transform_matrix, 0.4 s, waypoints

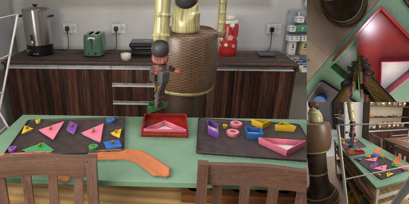R 452 -15 102, -4 -6 -100, 45 89 -7, 2. Base. Camera 1829 483 675, -87 -33 -36, -35 94 0
matrix: -0.891 0.452 -0.037 0.452 0.454 0.889 -0.057 -0.015 0.008 -0.067 -0.998 0.102; gripper: 0.002
base: 0.000 0.000 0.000

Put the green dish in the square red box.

matrix: -0.889 0.456 -0.036 0.455 0.457 0.887 -0.065 -0.028 0.002 -0.074 -0.997 0.088; gripper: 0.000
